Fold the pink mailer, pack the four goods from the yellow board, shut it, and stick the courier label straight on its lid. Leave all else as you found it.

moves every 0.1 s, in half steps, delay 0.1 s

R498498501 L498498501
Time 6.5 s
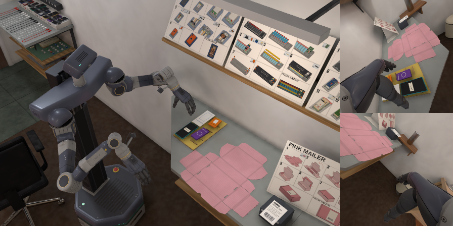C542 R445849519500600500583500445096t515488623i521606624m504606625r487607622l472604602e363835499 L503833622500600500417500555096t515512623i521394624m504394625r487393622l472396602e465831696

R498496501 L498496501
R498488501e500488500 L498486501e501488497
R497474499e500476500 L497474499e499476498
R496464500e498464501 L496464500e500464500
R496456502e502458499 L496456500e502456499
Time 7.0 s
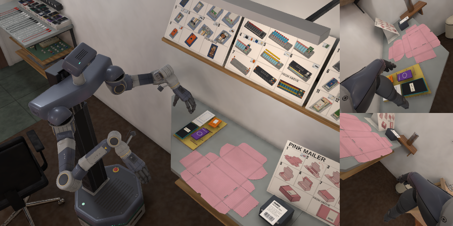C542 R445844519500600500583500445096t515488623i521606624m504606625r487607622l472604602e363830499 L503828622500600500417500555096t515512623i521394624m504394625r487393622l472396602e465825696

R498446501e506454499 L498446501e505452496
R498448501e504454500 L498448501e505454496
R498456501e500456500 L498454501e502456499
R497458499e500460500 L498458501e500458500
R497458499e500460500 L498458501e502460499
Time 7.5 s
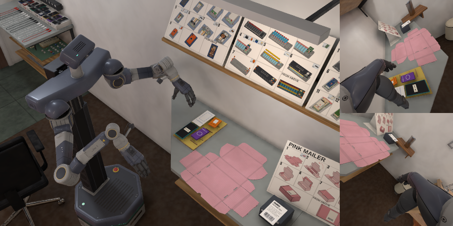C542 R445831519500600500583500445096t515488623i521606624m504606625r487607622l472604602e363817499 L503815623500600500417500555096t515512623i521394624m504394625r487393622l472396602e465813696

R498462501e500462500 L496460500e501462497
R498460501e500462500 L496460500e501462497
R498458501e500460500 L498460501e501460497
R496460502e500460500 L498458501e500460500
R496458502e500460500 L498458501e502458499
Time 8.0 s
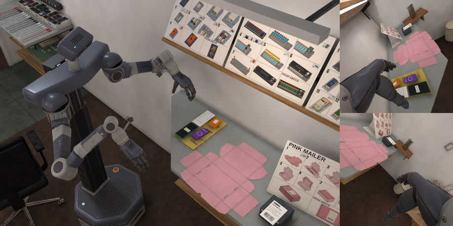C542 R446820519500600500583500445096t515488623i521606624m504606625r487607622l472604602e363806499 L503804622500600500417500555096t515512623i521394624m504394625r487393622l472396602e465802696

R498460501e500462500 L497460499e502460499
R498462501e501462502 L497460499e501462497
R497458499e500460500 L496456500e501460497
R497458499e500460500 L496458502e500460500
R497466499e498464501 L498466501e498464501
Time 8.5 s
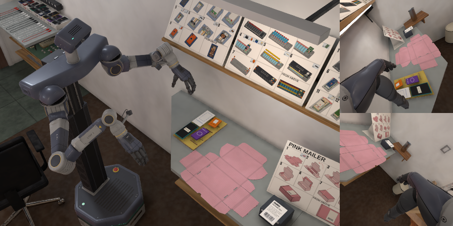C542 R446808519500600500583500445096t515488623i521606624m504606625r487607622l472604602e363795499 L503793622500600500417500555096t515512623i521394624m504394625r487393622l472396602e465790696

R496478502e496474502 L498478501e496474502
R496490502
hold
hold
hold
